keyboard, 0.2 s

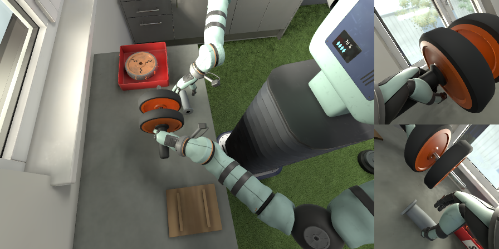R -12 616 389, 1 100 -6, -98 0 -22, 54, tips 13 6 105, 18 72 106, 4 73 106. L -104 591 205, -40 84 38, 89 46 -8, 0, tips 16 -29 105, 17 -35 76, 4 -25 65. Base. Camera 1521, -1 92 38, 100 1 0

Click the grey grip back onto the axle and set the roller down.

R> f7 x1
